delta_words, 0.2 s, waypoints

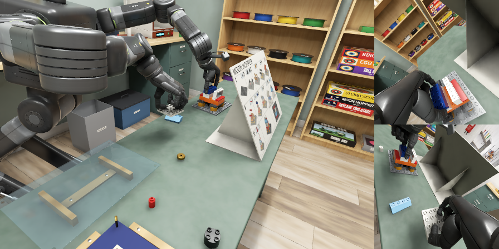R -31 319 665, 0 100 0, 99 0 11, 15, tips 17 25 107, 17 67 108, 7 44 65, -10 43 57, -22 41 52. L 133 326 933, 0 100 0, -58 0 -82, 39, tips 15 -9 124, 15 -82 125, 7 -44 63, -10 -42 56, -22 -42 51. Base. Camera 1173, 4 49 87, 100 -8 0

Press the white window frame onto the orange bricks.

R up 1 tipaway 0 close 15t500502499i501495498m500500500r500500500l500500500 L left 24 near 22 cw 1 tipleft 1 close 15t501482498i502519498m500500500r500500500l501501500 B500500500
